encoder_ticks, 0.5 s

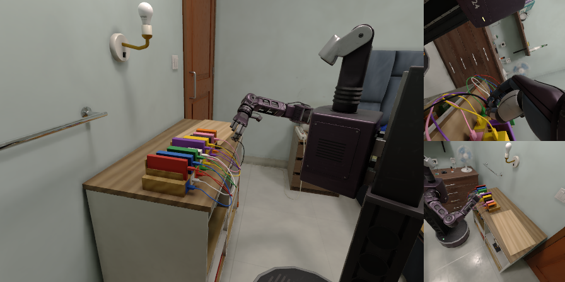R joints 78 48 -69 105 -51 65 96, 432 -33 905, 21 46 -86, -61 75 25, 8, tips 12 28 104, 19 48 106, 5 49 105, -9 36 47, -18 36 43. Torso joints 509. Base. Camera -69 703 1214, 61 -71 -34, -75 -66 3
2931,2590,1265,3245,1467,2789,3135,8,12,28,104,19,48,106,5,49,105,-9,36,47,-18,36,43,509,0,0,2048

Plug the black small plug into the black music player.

3006,2493,1181,3106,1399,2847,3276,0,14,46,97,18,39,102,5,40,100,-9,35,47,-18,35,43,509,0,0,2048
